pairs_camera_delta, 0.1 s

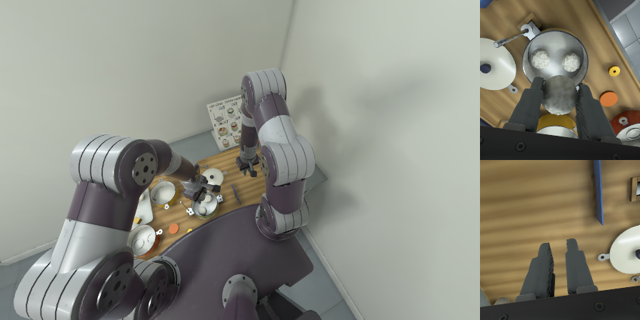R 34 55 823, 0 54 84, -91 35 -22, 18. L -172 157 718, -2 54 84, -40 77 -50, 40. Base. Camera 887, 0 -53 -85

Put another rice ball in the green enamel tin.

R: position x=+0 y=+0 z=+0 rotation rx=+0.0 ry=+0.0 rz=+0.0 | L: position x=+22 y=+29 z=+44 rotation rx=+0.5 ry=-0.6 rz=-2.4 grip=-1 | base forward=+0 left=+0 turn_left=+0.0
